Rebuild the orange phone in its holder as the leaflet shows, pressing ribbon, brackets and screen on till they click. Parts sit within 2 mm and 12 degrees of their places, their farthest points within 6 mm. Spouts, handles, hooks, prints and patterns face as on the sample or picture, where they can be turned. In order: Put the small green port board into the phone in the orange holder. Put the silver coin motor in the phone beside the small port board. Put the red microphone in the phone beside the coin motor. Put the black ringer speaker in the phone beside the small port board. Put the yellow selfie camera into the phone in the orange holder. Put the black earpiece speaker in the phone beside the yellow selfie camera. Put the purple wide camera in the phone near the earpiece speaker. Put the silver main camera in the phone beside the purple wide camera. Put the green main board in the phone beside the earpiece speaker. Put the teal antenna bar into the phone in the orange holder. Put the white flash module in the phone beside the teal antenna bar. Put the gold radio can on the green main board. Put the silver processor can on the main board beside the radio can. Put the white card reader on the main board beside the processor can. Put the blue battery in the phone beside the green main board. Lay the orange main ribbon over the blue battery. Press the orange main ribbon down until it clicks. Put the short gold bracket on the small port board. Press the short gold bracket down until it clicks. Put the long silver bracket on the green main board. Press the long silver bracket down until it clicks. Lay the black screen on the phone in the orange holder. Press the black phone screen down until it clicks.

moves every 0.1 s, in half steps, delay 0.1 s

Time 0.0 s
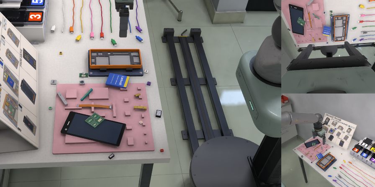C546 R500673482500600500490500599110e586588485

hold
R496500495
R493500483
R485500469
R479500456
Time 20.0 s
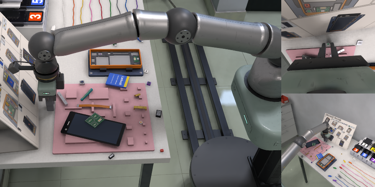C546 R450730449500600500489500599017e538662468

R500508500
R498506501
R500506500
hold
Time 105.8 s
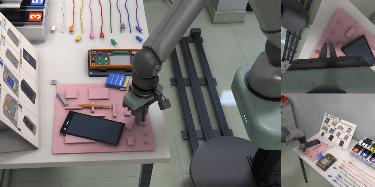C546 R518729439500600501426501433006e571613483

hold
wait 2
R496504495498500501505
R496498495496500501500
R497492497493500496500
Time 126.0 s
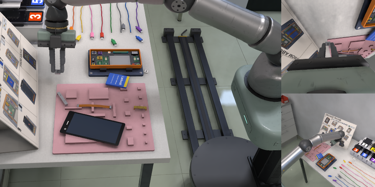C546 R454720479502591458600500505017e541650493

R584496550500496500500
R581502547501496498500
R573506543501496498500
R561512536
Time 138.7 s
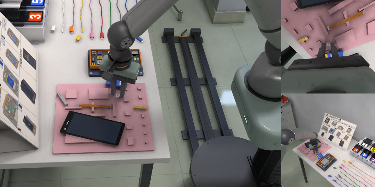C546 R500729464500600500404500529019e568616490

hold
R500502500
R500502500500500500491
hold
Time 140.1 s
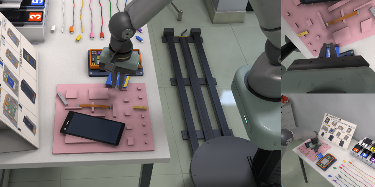C546 R499721468496600500402497521011e572613492

R467496593501472510500
R470504588501474510500
R475510576503478510500
R480514558502482508500
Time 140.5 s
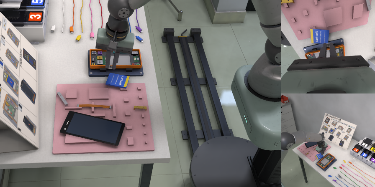C546 R492720488489599498401489500011e574613502

R489514539502488506500
R492512523501494504500
R497508511
hold
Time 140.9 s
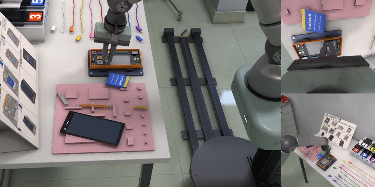C546 R489722497485599498402485490011e573615507

R500500500
hold
hold
R500506500500498500500
R500512500
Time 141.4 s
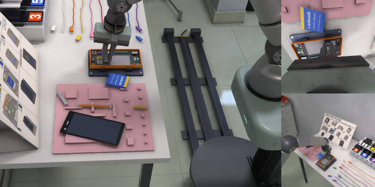C546 R489723498484599498402484490011e573615507

R500514500
R499510498
R499506498
R500506500
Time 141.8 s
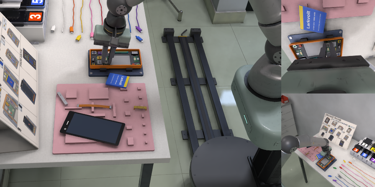C546 R488725498484599498402484489011e571616508

hold
hold
hold
R500500500500500500503
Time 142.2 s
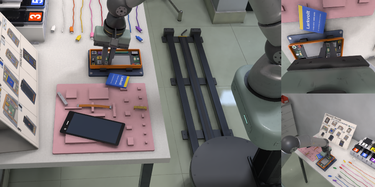C546 R488726498484599498402484489011e571616508

hold
hold
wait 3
R502488499
R505474496500502500500
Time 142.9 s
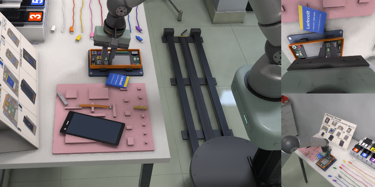C546 R488726498484599498402484489014e571616508

R515466479498510494500
R523470458495518489540
R532484438494524485540
R536498433493528483540
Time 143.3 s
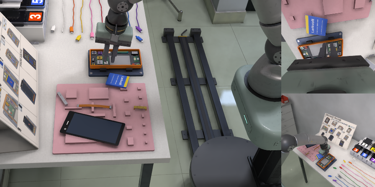C546 R491720493488599497401488497020e574613505

R532516440493526483525
R522528456494520487500
R512528476497514490500
R505522490498508494500
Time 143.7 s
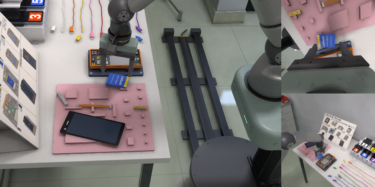C546 R498723480499600494401500516075e572613500

R501514498
hold
hold
hold
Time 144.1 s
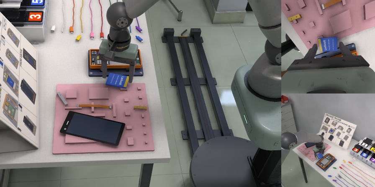C546 R499726479501600493402503520075e570615500

hold
R500504500
R500510500
R500512500498500501500
R500510500
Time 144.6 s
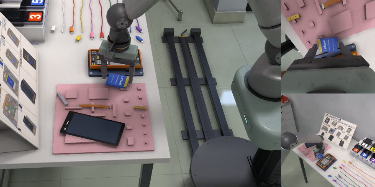C546 R499727479501600493402502520075e570615500

R501506502
R500506500
hold
hold
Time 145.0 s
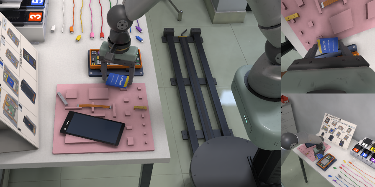C546 R499728479501600492402502520075e569616501

R500500500500500500491
hold
hold
hold
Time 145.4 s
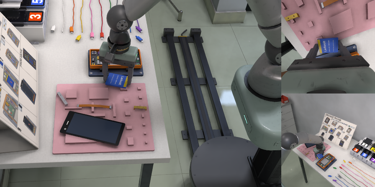C546 R499729479501600492402502520068e569616500

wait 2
R501486502502502499500
R502472506502506499500
R502460522502512501500
R501458546504518501500
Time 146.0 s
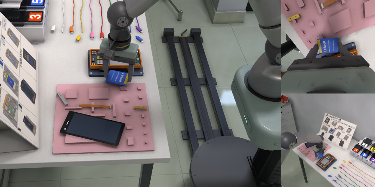C546 R499724480501600493403502523068e571615500

R502470568506524500500
R503488580506526500500
R504502578504524501500
R504510562504518501500
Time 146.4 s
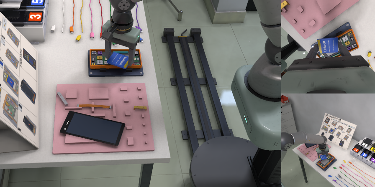C546 R500719495499600498408500540068e576611502

R501516539504512501500
R501516518502512501500
R500510506500536500500
R501502502500564500500
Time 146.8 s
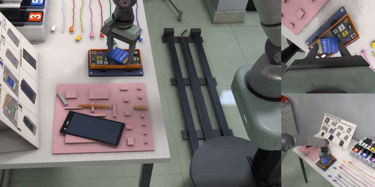C546 R500722503498600500415499552068e575612504

R500500500500586500500
R499500498498598501500
R499500498498604501500
R500498500498604501500
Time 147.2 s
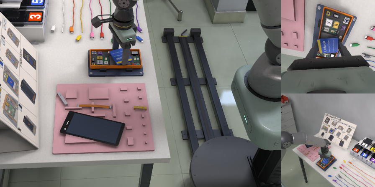C546 R500723503498600500467500594068e575612499

R500500500498604501500
R500500500498604499500
R500500500498604499500
R500500500498604501500e497500482
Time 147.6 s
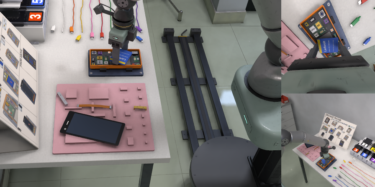C546 R500723503498600500545501589068e574611493

R500500500498602501500
R500500500498600501500
R500500500500586500500
R500500500500566500500
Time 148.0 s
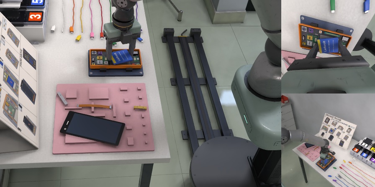C546 R500723503498600500594502533068e573612488

R500500500498536501500
R500500500500512500500
hold
hold
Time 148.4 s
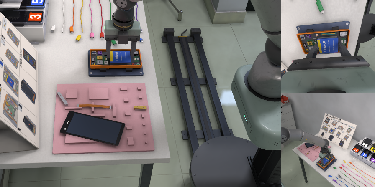C546 R500723503498600500600502509068e573612486

R500504500498498501500
R500508500496498501500
R500510500
R500510500
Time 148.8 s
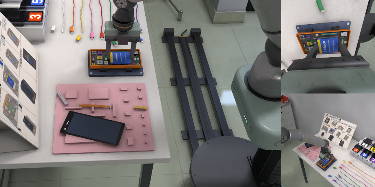C546 R500724503498600499599503510068e573612486

R500510500
R501508502
R500506500
R500506500
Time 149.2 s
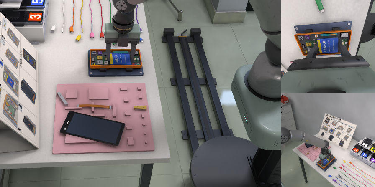C546 R500726503498600499599503510068e572613486

hold
hold
R500500500500500500503
hold
hold
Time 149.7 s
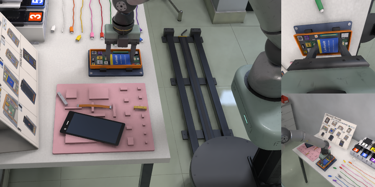C546 R500726503498600499599502510070e571613486

hold
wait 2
R500488500
R501474496500496500500
R498470480501484502500
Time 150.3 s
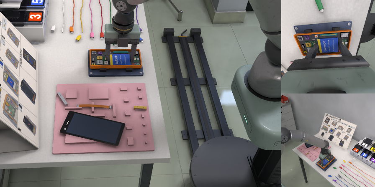C546 R500725503498600499599503510071e572613486

R494474464501470504460
R493482456501464504460
R494492452502462501463
R492498452502462501500
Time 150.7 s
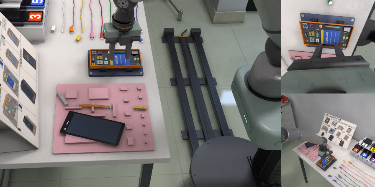C546 R499720496496600499595505529031e576610485

R492500452501462504500
R494500452501464504500
R494500452503464503500
R492500452503462503500
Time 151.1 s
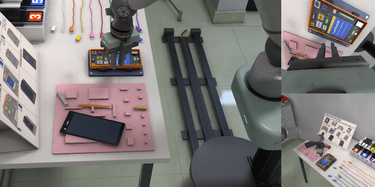C546 R498720485494600499583506556019e576610483

R492500452502462501500
R494500452502464501500
R494500452503464503500
R494500452503462503500
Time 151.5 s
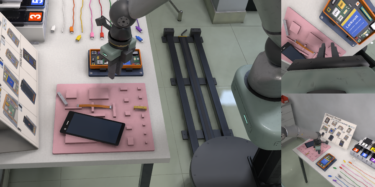C546 R496720475493600499563505577019e575611480

R492500452503464503500
R493500454503464503500
R495502454503464503500
R494508452505464503500
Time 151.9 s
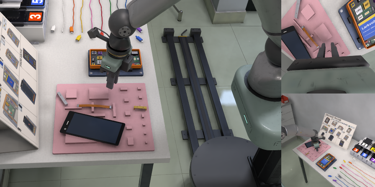C546 R495719464490599499539504592019e575611478

R493512454504462501500
R492520461504462501500
R495528468503466503500
R498528480503474503500
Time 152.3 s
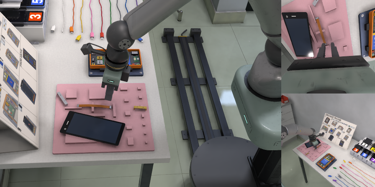C546 R493722454489599500511501599019e572614475

R500524492502484501500
R501514496
hold
R501500502
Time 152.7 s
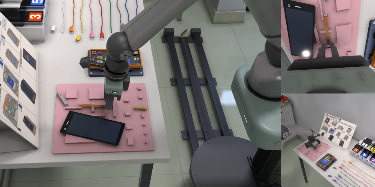C546 R493727451488599500497500600019e570616474

hold
hold
hold
R500504500
R501510502
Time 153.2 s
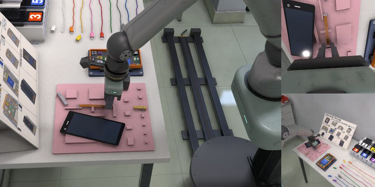C546 R493727451488599500497500600019e570616474

R501512502
R498510501
R498506501
R500504500
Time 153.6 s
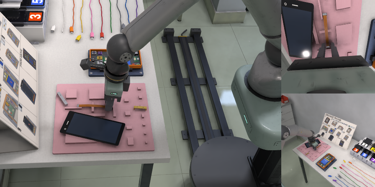C546 R493730452488599500497500600019e569616474

R502504499500500500491
hold
R500500500
hold
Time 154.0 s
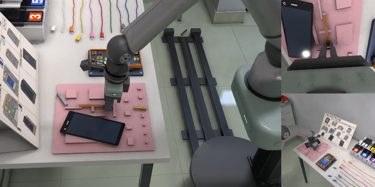C546 R493730452488599500497500600012e568617474

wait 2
R500486500
R500470500
R501448504
R504434513499500498500
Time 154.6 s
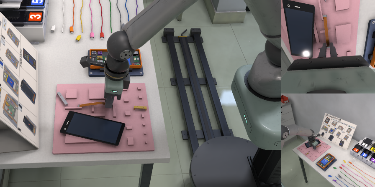C546 R493726452488599500497500600012e570615475

R515436544501498496500
R524452574500496494500
R530476593500496492500
R532494601500496494500
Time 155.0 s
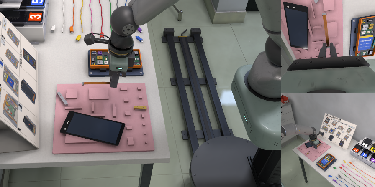C546 R497713464491600499495500600012e577609480

R533500603500496494500
R532500601502498493500
R531504599502498493500
R530506593500496494500
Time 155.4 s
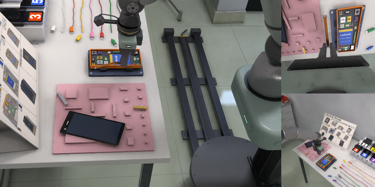C546 R504713486496600500493500600012e582606489

R525510578500496494500
R520514561501498496500
R514516542
R508512527
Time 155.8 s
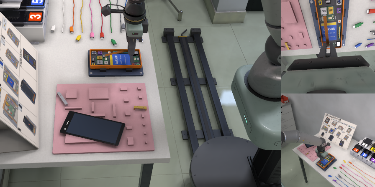C546 R509716502499600500491500600012e584606494

R503506512
hold
R500500500
R500500500499500498500
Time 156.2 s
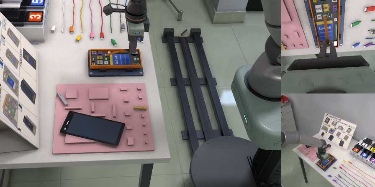C546 R510717505499600500491500600012e584606496

hold
hold
R500508500501502502500
R500518500501504502500
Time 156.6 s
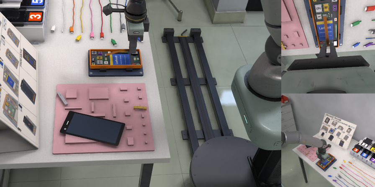C546 R510717505500600500491500600012e583606496

R502522499
R504522501
R506520500
R504518501
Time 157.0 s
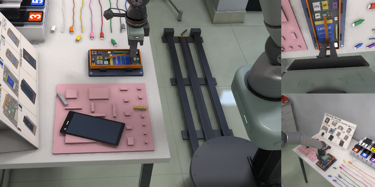C546 R511722505500600500492500600012e582607496

R502514499
R502512499
R502510499
R500506500
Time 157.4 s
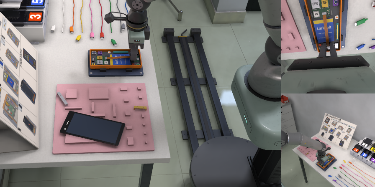C546 R511725505499600500492500600012e580608496

R500504500
hold
hold
hold
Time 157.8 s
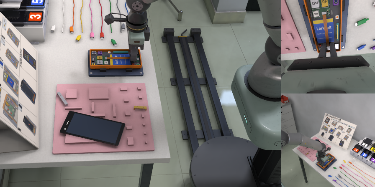C546 R511726505499600500492500600012e580608496

R500500500500500500506
hold
hold
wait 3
R500494500
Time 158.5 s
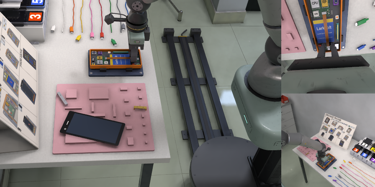C546 R511726505499600500492500600018e580608496

R498488501
R485492500
R472498498
R468500497
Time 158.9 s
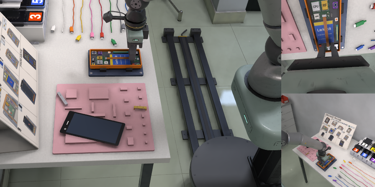C546 R509724505499600500492500600018e580608496

R470500496
R468500497
R470500496
R482500497
